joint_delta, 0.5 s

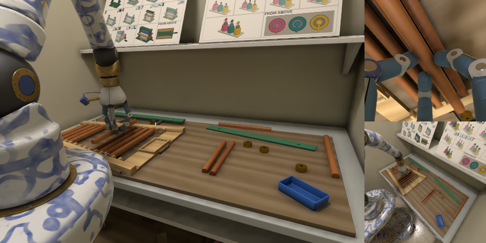R joints -17 33 6 111 -6 36 -3, 462 158 869, 0 -1 -100, 87 49 -1, 21, tips 0 -18 146, 18 10 146, -15 8 146. Torso joints 539. Base. Camera -128 -398 1147, 84 43 -32, 44 -90 -5

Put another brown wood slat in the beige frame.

R456539500463499495542496t500501500i496498498m501501500 B500500500
